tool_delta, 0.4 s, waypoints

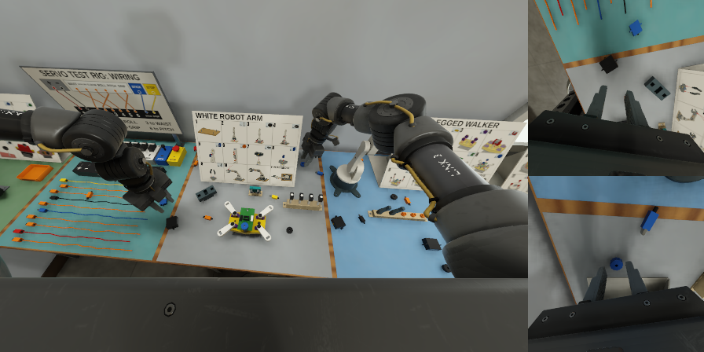R 192 630 534, -17 98 -3, 19 0 -98, 35. L -325 526 256, 1 100 0, 48 0 88, 32. Base. Head 0 55. Camera 1471, 0 82 57, 100 0 0

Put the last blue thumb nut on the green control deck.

R499500519500501500500 L500500500500500500500 B500500500
